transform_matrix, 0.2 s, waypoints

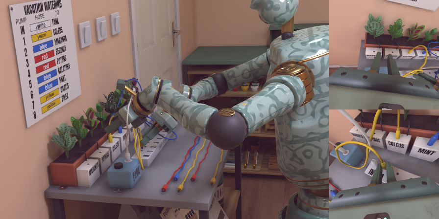R 598 123 68, 65 44 -61, 56 -83 0, 12. L 637 296 171, 79 -16 -59, -20 -98 0, 19. Base. Camera 106 1557 632, 26 -92 -29, -96 -26 -6
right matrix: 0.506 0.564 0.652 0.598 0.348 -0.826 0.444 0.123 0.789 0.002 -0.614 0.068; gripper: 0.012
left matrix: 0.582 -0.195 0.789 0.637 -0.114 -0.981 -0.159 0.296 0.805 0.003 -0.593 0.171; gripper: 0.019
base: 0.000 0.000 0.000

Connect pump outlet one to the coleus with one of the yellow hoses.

right matrix: 0.511 0.568 0.645 0.599 0.355 -0.823 0.443 0.124 0.783 0.003 -0.622 0.062; gripper: 0.000
left matrix: 0.587 -0.195 0.786 0.637 -0.112 -0.981 -0.159 0.296 0.802 0.005 -0.597 0.171
